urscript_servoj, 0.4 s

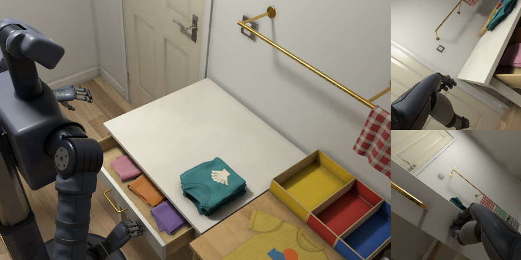R joints -31 26 -43 77 49 75 -31, 245 -199 720, 87 1 -50, 50 0 87, 0, tips 14 41 124, 22 50 125, 4 50 125, -13 50 121, -28 53 109. L joints 48 94 -117 116 -96 -46 142, 355 395 874, 62 0 -79, -68 50 -53, 83, tips 15 3 124, 21 -96 125, 4 -96 125, -12 -96 122, -28 -97 106. Torso joints 752. Base. Camera -204 -979 2095, 49 53 -69, 77 -63 6
servoj([-0.5416, 0.4572, -0.7546, 1.3403, 0.8619, 1.3141, -0.5328]) # right
rq_move(255) # right
set_thumb([0.014, 0.041, 0.124]) # right
set_index([0.022, 0.050, 0.125]) # right
set_middle([0.004, 0.050, 0.125]) # right
set_ring([-0.013, 0.050, 0.121]) # right
set_little([-0.028, 0.053, 0.109]) # right
servoj([0.8388, 1.6471, -2.0341, 2.0181, -1.6718, -0.8031, 2.4697]) # left
rq_move(34) # left
set_thumb([0.015, 0.003, 0.124]) # left
set_index([0.021, -0.096, 0.125]) # left
set_middle([0.004, -0.096, 0.125]) # left
set_ring([-0.012, -0.096, 0.122]) # left
set_little([-0.028, -0.097, 0.106]) # left
set_torso([0.752])
set_base([0.000, 0.000, 0.0000])

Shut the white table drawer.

servoj([-0.4861, 0.4499, -0.7328, 1.3492, 0.8799, 1.2426, -0.5387]) # right
set_thumb([0.015, 0.044, 0.123]) # right
set_index([0.021, 0.049, 0.125]) # right
set_little([-0.027, 0.053, 0.109]) # right
servoj([0.8392, 1.6462, -2.0336, 2.0171, -1.6714, -0.8021, 2.4704]) # left
set_thumb([0.015, 0.002, 0.124]) # left
set_base([0.000, 0.000, -0.0001])
